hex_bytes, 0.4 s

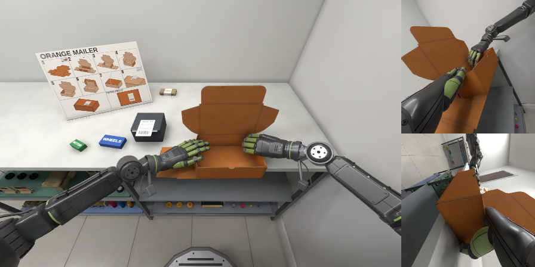R 205 515 395, -23 74 64, -96 -29 -1, 39, tips 17 22 124, 21 75 125, 4 76 125, -13 76 121, -27 77 109. L -32 534 326, 52 84 16, -69 52 -50, 27, tips 49 -106 74, 27 -143 97, 5 -153 102, -18 -144 98, -39 -123 84. Base. Head 0 47. Camera 1337, 0 73 68, 100 0 0

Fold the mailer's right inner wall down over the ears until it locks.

7EA7CE7F489C7F47747E17F67E5807800800800800800800800800800800800800800800800800800800B298008008008008008008008008008017F380380680480C800800800800800
